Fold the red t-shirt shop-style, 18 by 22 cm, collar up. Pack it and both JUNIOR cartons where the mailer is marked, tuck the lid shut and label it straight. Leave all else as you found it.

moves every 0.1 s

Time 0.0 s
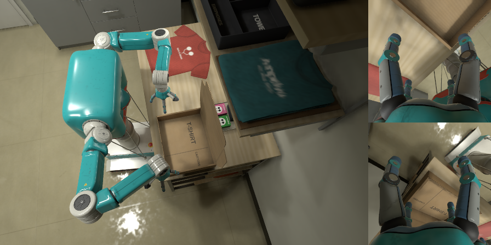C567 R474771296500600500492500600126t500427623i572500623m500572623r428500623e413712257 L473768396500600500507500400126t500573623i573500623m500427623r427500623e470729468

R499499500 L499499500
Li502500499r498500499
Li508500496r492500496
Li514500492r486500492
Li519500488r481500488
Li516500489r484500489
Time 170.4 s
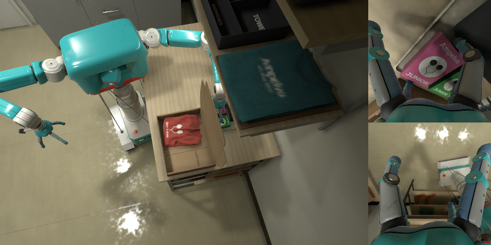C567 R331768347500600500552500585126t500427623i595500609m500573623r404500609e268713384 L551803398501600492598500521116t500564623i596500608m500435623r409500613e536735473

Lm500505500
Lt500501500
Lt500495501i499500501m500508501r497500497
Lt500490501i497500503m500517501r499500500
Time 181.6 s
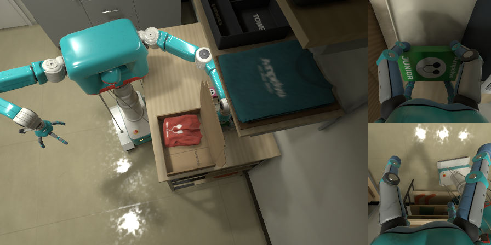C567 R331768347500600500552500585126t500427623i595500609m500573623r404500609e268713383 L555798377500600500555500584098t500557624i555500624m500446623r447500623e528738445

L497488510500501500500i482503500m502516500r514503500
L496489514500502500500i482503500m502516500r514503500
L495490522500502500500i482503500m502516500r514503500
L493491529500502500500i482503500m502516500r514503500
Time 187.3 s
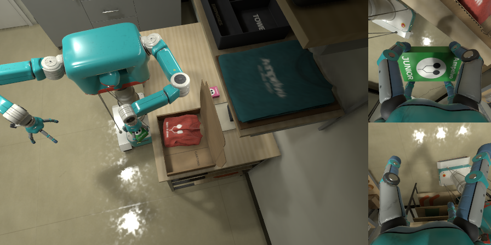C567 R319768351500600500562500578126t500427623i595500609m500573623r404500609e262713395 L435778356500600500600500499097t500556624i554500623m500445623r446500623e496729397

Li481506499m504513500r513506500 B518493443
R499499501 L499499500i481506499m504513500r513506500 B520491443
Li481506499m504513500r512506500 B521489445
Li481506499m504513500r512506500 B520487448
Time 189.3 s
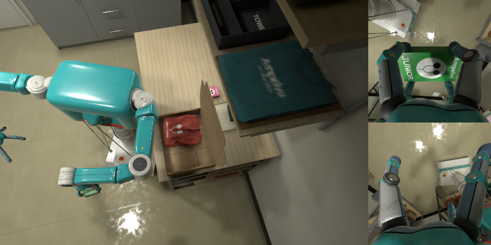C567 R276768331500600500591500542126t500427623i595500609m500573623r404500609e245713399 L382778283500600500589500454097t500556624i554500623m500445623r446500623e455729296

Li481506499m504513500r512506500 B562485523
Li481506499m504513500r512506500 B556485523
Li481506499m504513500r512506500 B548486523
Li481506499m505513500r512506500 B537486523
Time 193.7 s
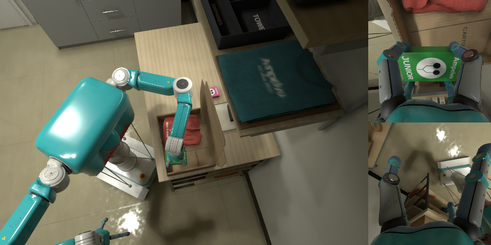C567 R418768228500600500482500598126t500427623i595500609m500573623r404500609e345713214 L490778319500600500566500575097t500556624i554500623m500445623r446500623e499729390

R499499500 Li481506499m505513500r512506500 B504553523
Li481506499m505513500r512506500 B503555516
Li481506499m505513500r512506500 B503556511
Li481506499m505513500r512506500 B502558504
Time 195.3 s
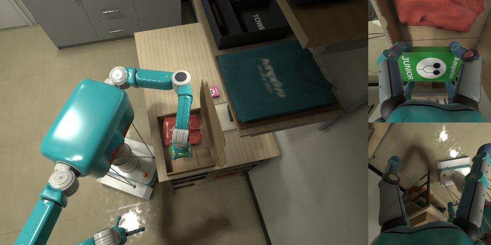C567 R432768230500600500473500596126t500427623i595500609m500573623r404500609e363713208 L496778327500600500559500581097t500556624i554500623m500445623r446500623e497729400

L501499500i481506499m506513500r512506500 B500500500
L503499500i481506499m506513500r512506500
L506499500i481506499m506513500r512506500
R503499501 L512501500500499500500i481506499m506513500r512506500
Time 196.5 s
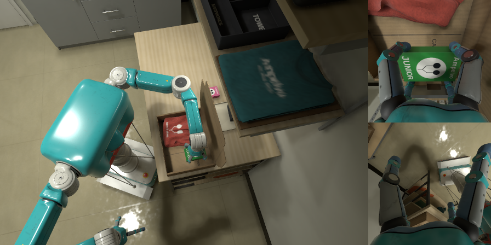C567 R433768230500600500472500596126t500427623i595500609m500573623r404500609e363713208 L516787325500600500556500583097t500556624i554500623m500445623r446500623e497734396

L515515501i481506499m506513500r512506500
L513518501i481506499m506513500r512506500
L511520501500499500500i481506499m506513500r512506500
L506521501i481506499m506513500r512506500
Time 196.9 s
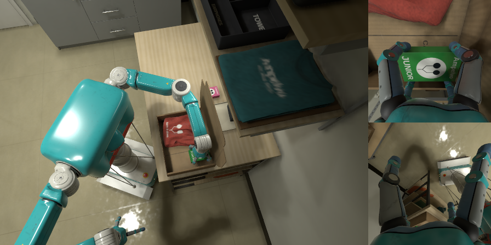C567 R432768230500600500472500596126t500427623i595500609m500573623r404500609e363713208 L522795325499600500555500583097t500556624i554500623m500445623r446500623e497738394

L502520501i481506499m506513500r512506500
L500516501i481506499m506513500r512506500
L499512500i481506499m506513500r512506500
L499508500i481506499m506513500r512506500
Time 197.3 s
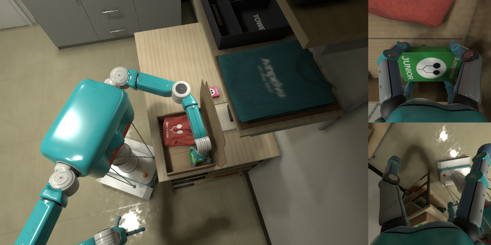C567 R432768230500600500472500596126t500427623i595500609m500573623r404500609e363713208 L522803325500600500555500583097t500556624i554500623m500445623r446500623e496742394

L499503500i481506499m506513500r512506500
L499500500i481506499m506513500r512506500
Li481506499m506513500r512506500
Li481506499m506513500r512506500
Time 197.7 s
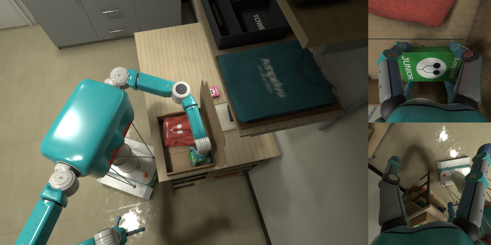C567 R432768230500600500472500596126t500427623i595500609m500573623r404500609e363713208 L522803325500600500555500583097t500556624i554500623m500445623r446500623e496743393

Li481506499m506513500r512506500
L500498500i481506499m506513500r512506500
L502499500i481506499m506513500r512506500
L502499499i481506499m506513500r512506500
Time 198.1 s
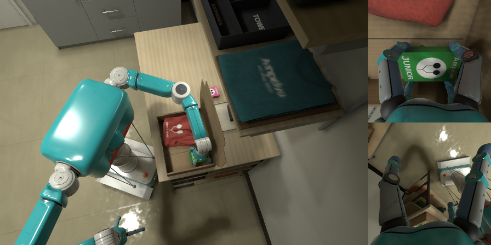C567 R432768230500600500472500596126t500427623i595500609m500573623r404500609e363713208 L522804325500600500555500583097t500556624i554500623m500445623r446500623e496743393

Li481506499m506513500r512506500
Li481506499m506513500r512506500
Li481506499m506513500r512506500
Li481506499m506513500r512506500
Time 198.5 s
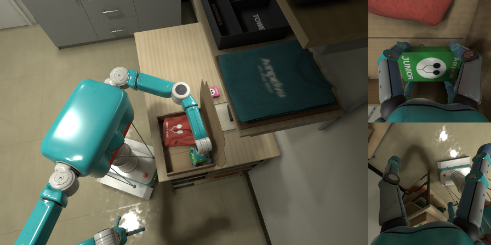C567 R432768230500600500472500596126t500427623i595500609m500573623r404500609e363713208 L523804325500600500555500583097t500556624i554500623m500445623r446500623e496743393

Lt500495501i489503501m503507501r507503501
Lt500499500i499500500m500501500r501500500
Lt500501500i501500500m500499500r499500500
Lt500502500i502500500m500497500r497500500
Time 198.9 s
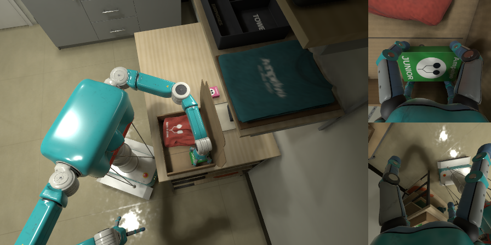C567 R432768230500600500472500596126t500427623i595500609m500573623r404500609e363713208 L523804325500600500555500583100t500557624i556500623m500444623r444500623e496743393

Lt500503500i503500500m500496500r496500500
Lt500507500i507500500m500493500r492500500
Lt500509499i509500500m500491500r491500500
Lt500505500i507500500m500494500r494500500
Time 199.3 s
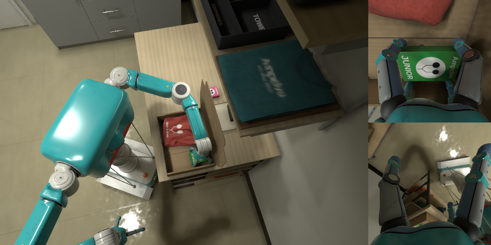C567 R432768230500600500472500596126t500427623i595500609m500573623r404500609e363713208 L523804325500600500555500583116t500565624i564500624m500435624r436500623e496743393

Lt500501500i503500500m500498500
Lt500499500
hold
hold
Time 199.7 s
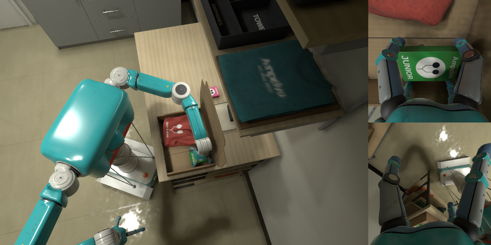C567 R432768230500600500473500596126t500427623i595500609m500573623r404500609e363713208 L523804325500600500555500583116t500565624i565500624m500435624r435500623e496743393

hold
L500497501
L500494501
L499490500
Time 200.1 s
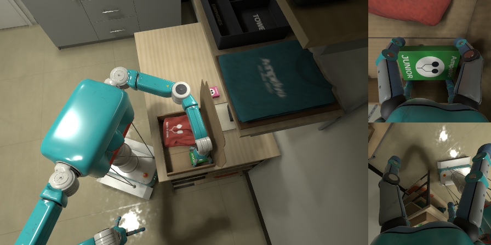C567 R432768230500600500473500596126t500427623i595500609m500573623r404500609e363713208 L523802325500600500555500583116t500565624i565500624m500435624r435500623e496743393

L498487500
L498483500
L498481501
L496478505
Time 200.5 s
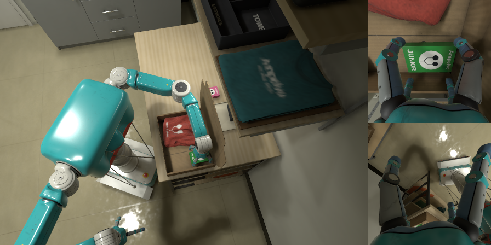C567 R432768230500600500473500596126t500427623i595500609m500573623r404500609e363713208 L522795325500600500555500583116t500565624i565500624m500435624r435500623e496739393

L491477509
L484477516500501500500
L479479524
L478483530500501500500
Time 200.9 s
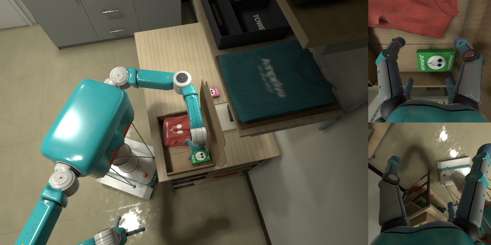C567 R432768230500600500473500596126t500427623i595500609m500573623r404500609e363713208 L515787333500600500556500583116t500565624i565500624m500435624r435500623e498734403

L478488533500502500500
L479491536500502500500
L479493539500502500500
L480494541
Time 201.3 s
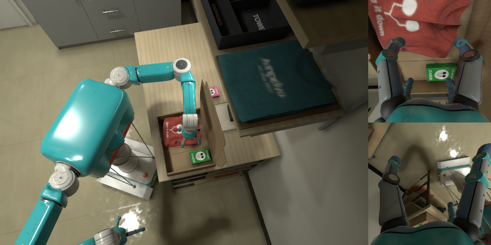C567 R432768230500600500473500596126t500427623i595500609m500573623r404500609e363713208 L506783350501600499559500581116t500565624i565500624m500435624r435500623e498731421

L481494542500502501500
L483496543501502501500
L486497543
L490498543501501501500
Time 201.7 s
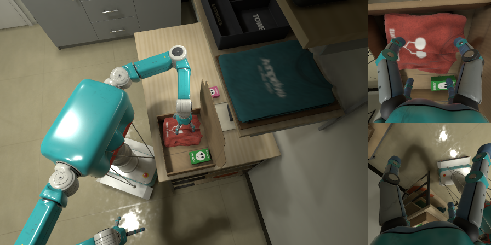C567 R432768230500600500473500596126t500427623i595500609m500573623r404500609e363713208 L500782368500600500560500580116t500565624i565500624m500435624r435500623e494729439

L493498544500502501500
L494499545500502500500
L495499546
L496499545501501500500
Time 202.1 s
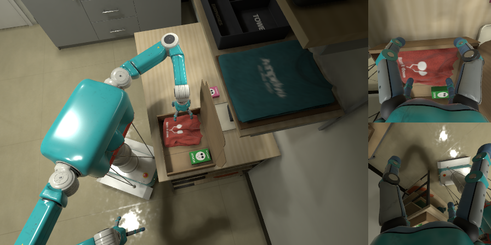C567 R432768230500600500473500596126t500427623i595500609m500573623r404500609e363713208 L498782388500600500562500579116t500565624i565500624m500435624r435500623e483727458

L498500545
L499501544500501501500
L500501543
L502501541500501500500
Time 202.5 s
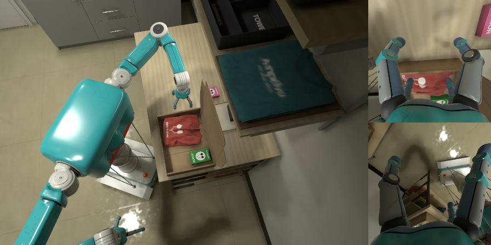C567 R432768230500600500473500596126t500427623i595500609m500573623r404500609e363713208 L498783407500600499563501578116t500565624i565500624m500435624r435500623e469722472

L506501539
L514502540501499500500
L522504540501498500500
L529505537500497500500
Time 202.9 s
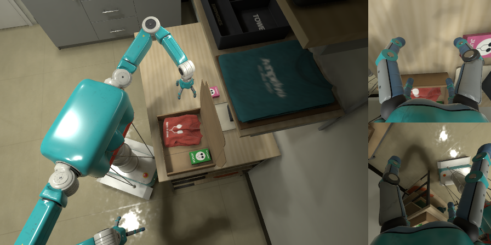C567 R432768230500600500473500596126t500427623i595500609m500573623r404500609e363713208 L506785424500600500562500579116t500565624i565500624m500435624r435500623e459719478

L534506530500497500500
L536508519500497500500
L538508510500497500500
L537509505501497500500e523511487
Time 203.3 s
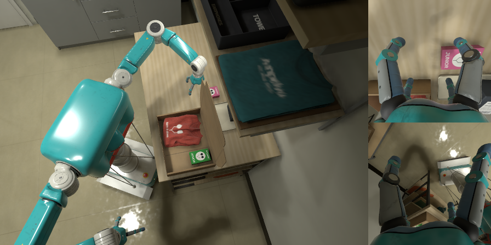C567 R432768230500600500473500596126t500427623i595500609m500573623r404500609e363713208 L522789432499600499558501581116t500565624i565500624m500435624r435500623e463723476

L536509503501497499500e522510486
L531508502e519511487
L526509502500498499500e517513488
L521509500
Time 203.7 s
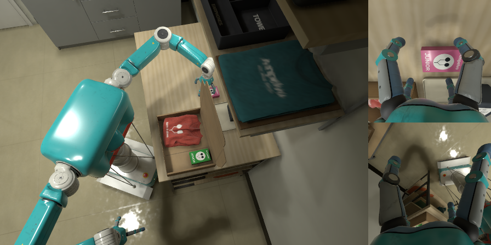C567 R432768230500600500473500596126t500427623i595500609m500573623r404500609e363713208 L534793432500600500556500583116t500565624i565500624m500435624r435500623e472728470

L517509499500498500500
L513508498
L510507497
L506504497
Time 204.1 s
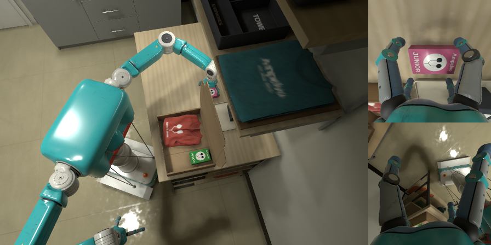C567 R432768230500600500473500596126t500427623i595500609m500573623r404500609e363713208 L541797431499600500554501584116t500565624i565500624m500435624r435500623e477732466

L503501499
L501500500
hold
hold
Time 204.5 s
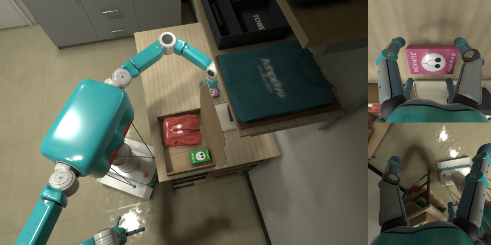C567 R432768230500600500473500596126t500427623i595500609m500573623r404500609e363713208 L542798431500600500554500584116t500565624i565500624m500435624r435500623e478732465

hold
L501500499
L503502497
L504505497
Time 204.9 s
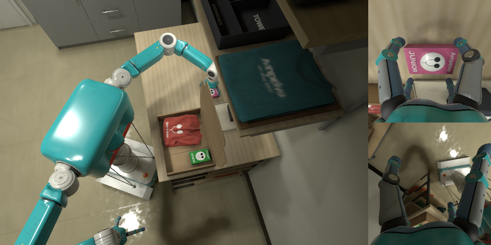C567 R432768230500600500473500596126t500427623i595500609m500573623r404500609e363713208 L543799430500600500554500584116t500565624i565500624m500435624r435500623e479733464

L503508497
L502510498
L501510500
L499508500
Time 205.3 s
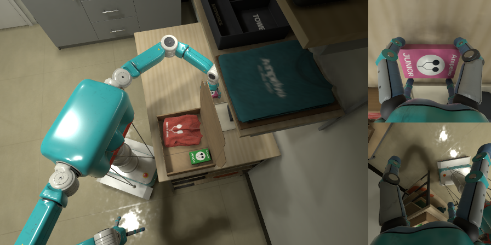C567 R432768230500600500473500596126t500427623i595500609m500573623r404500609e363713208 L544803430500600500554500584116t500565624i565500624m500435624r435500623e480735463

L499505500
L500502500
L500500500
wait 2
Lt500492500i493500500m500507500r508500500
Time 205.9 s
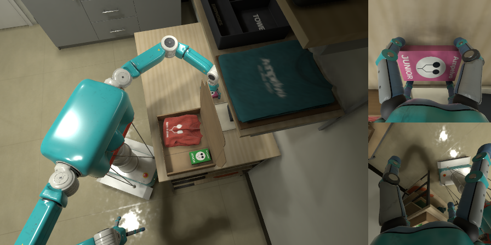C567 R432768230500600500473500596126t500427623i595500609m500573623r404500609e363713208 L544805430500600500554500584116t500565624i565500624m500435624r435500623e480736463

Lt500489500i489500500m500511500r511500500
Li489500500m500511500r511500500
Lt500493500i489500500m500510500r510500500
Lt500503500i498500500m500502500r503500500
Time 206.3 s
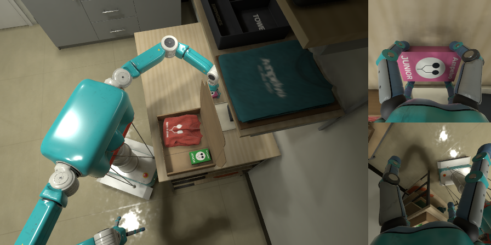C567 R432768230500600500473500596126t500427623i595500609m500573623r404500609e363713208 L544805430500600500554500584099t500556624i556500623m500444623r444500623e480736463

Lt500498501i491500501m500509501r510500501
Lt500492501i485500501m500516501r516500501
Lt500490501i483500501r517500501
Lr515500500
hold
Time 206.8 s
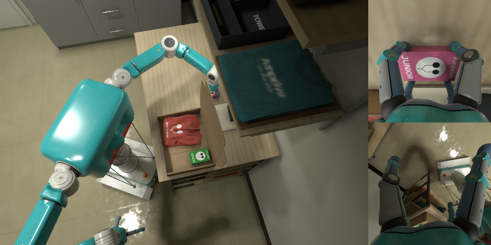C567 R432768230500600500473500596126t500427623i595500609m500573623r404500609e363713208 L544805430500600500554500584098t500556624i555500624m500445624r446500624e480736463

Li484501500r514501500
Li484501500r514501500
Li484501500r514501500
L499498500
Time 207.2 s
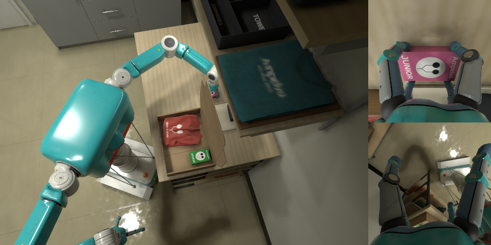C567 R432768230500600500473500596126t500427623i595500609m500573623r404500609e363713208 L544805430500600500554500584098t500556624i555500624m500445624r446500624e480736463

L499496500i484501500r514501500
L499493501i484502500r514502500
L499489501i484502500r514502500
L498485502i484502500r514502500
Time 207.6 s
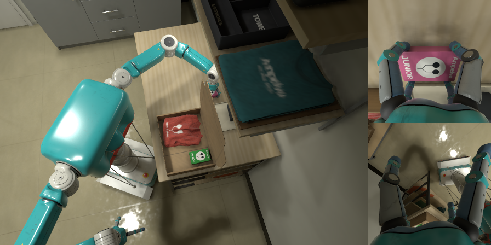C567 R432768230500600500473500596126t500427623i595500609m500573623r404500609e363713208 L543803430500600500554500584098t500556624i555500624m500445624r446500624e480735463

L496483503i484502500r514502500
L492481505i484502500r514502500
L486479506500501500500i484502500r514502500
L479478506500502500500i484503500r514503500
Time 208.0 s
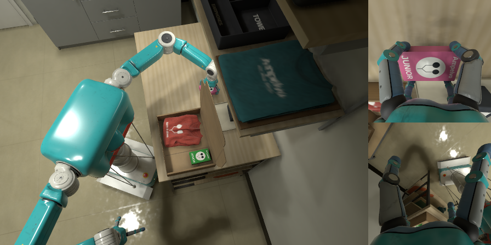C567 R432768230500600500473500596126t500427623i595500609m500573623r404500609e363713208 L540795432500600500555500584098t500556624i555500624m500445624r446500624e476731467

L473479504500503500500i484503500r514503500
L467482501500503500500i484503500m501515500r514503500
L461484497500503500500i484503500m501515500r514503500
L458486493500503500500i484503500m501515500r514503500
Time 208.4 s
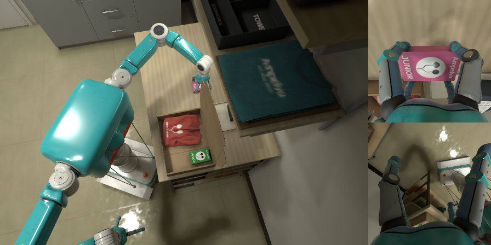C567 R432768230500600500473500596126t500427623i595500609m500573623r404500609e363713208 L526787432500600500558500581098t500556624i555500624m500446624r446500624e467724474

L458489491500504501500i484503500m501515500r514503500
L459491486500503501500i484504500m501515500r514504500
L462492478500503500500i484504500m501514500r514504500
L465493470i484504500m501514500r514504500
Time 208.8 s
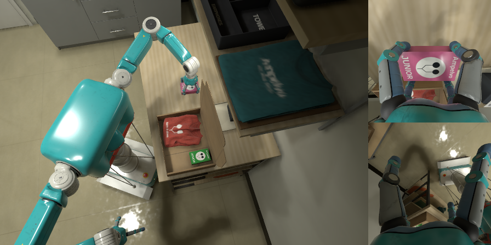C567 R432768230500600500473500596126t500427623i595500609m500573623r404500609e363713208 L509783426501600500562499578098t500556624i555500624m500446624r446500624e459719478

L469494464499502501500i484504500m501514500r514504500
L475496461499502501500i484504500m501514500r514504500
L481498460i484504500m501514500r514504500e524507486
L486499460i484504500m501514500r514504500e529507480
